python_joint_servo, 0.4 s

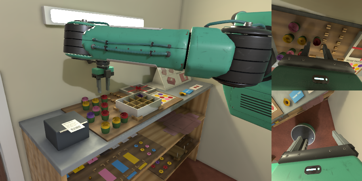R joints 144 80 -126 124 -73 100 -137, 412 -406 1074, 0 0 -100, 0 -100 0, 110. L joints 92 39 -102 76 -85 80 -131, 701 290 885, -1 -1 -100, 24 -97 1, 44. Torso joints 591. Base. Camera -106 654 1195, 77 -55 -33, -57 -82 4
right.servo_j([2.522, 1.392, -2.200, 2.172, -1.270, 1.740, -2.387])
right.gripper.move(0.110)
left.servo_j([1.609, 0.689, -1.785, 1.324, -1.487, 1.391, -2.278])
left.gripper.move(0.044)
torso.move(0.591)
base.move(0.000, 0.000, 0.000)

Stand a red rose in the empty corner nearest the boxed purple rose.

left.servo_j([1.606, 0.687, -1.785, 1.325, -1.488, 1.388, -2.275])
